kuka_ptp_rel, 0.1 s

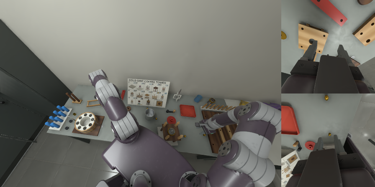R joints 1 56 8 101 2 16 39, 453 -193 173, -1 1 -100, -68 -73 0, 38. L joints 72 64 24 66 1 27 -107, 199 621 113, 0 -1 -100, -55 -83 1, 70. Torso joints 879. Base. Head 39 54. Camera -1 48 965, 45 36 -82, 63 -78 0

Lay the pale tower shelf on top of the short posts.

R: PTP_REL {A1 1.70, A2 4.11, A3 -0.70, A4 -4.78, A5 0.23, A6 1.28, A7 0.45}
L: PTP_REL {A1 1.04, A2 3.77, A3 -2.03, A4 -3.99, A5 0.09, A6 2.12, A7 -3.24}
